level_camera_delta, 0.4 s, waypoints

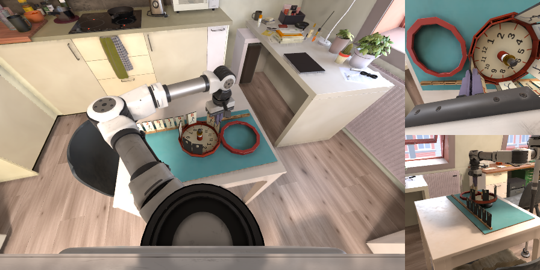R 72 523 458, 0 100 1, -91 0 -41, 2. Base. Head 0 54. Camera 1421, 0 81 59, 100 0 0

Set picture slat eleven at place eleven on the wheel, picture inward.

R500517500499500500498
